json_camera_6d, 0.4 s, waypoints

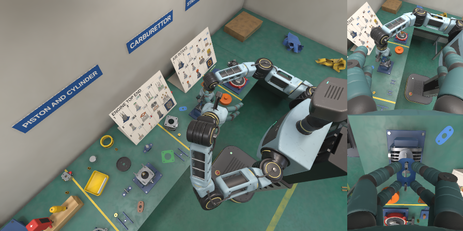R 197 -88 1129, 0 44 90, -78 -56 28, 14, tips 19 -13 131, 19 17 131, -19 16 131, -19 -14 131. L 181 -46 666, 47 -44 77, 87 36 -33, 112, tips 19 66 131, 19 -66 131, -19 -66 131, -19 66 131. Base. Camera 1144, 0 -44 -90
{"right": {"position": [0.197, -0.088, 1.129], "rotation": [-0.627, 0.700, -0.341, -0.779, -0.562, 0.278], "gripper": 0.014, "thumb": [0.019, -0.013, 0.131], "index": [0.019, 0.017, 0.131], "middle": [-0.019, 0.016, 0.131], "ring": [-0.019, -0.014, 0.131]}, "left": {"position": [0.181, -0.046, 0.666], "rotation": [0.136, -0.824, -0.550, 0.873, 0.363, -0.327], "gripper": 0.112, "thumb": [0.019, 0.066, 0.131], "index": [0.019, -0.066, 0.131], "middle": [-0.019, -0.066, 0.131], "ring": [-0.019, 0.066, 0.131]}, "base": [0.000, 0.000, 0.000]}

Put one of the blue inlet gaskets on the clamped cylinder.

{"right": {"position": [0.198, -0.083, 1.140], "rotation": [-0.627, 0.700, -0.342, -0.779, -0.562, 0.278], "gripper": 0.000, "thumb": [0.019, -0.008, 0.130], "index": [0.019, 0.010, 0.129], "middle": [-0.019, 0.008, 0.129], "ring": [-0.019, -0.006, 0.129]}, "left": {"position": [0.181, -0.046, 0.666], "rotation": [0.137, -0.824, -0.550, 0.873, 0.363, -0.326], "gripper": 0.112, "thumb": [0.019, 0.066, 0.131], "index": [0.019, -0.066, 0.131], "middle": [-0.019, -0.066, 0.131], "ring": [-0.019, 0.066, 0.131]}, "base": [0.000, 0.000, 0.000]}
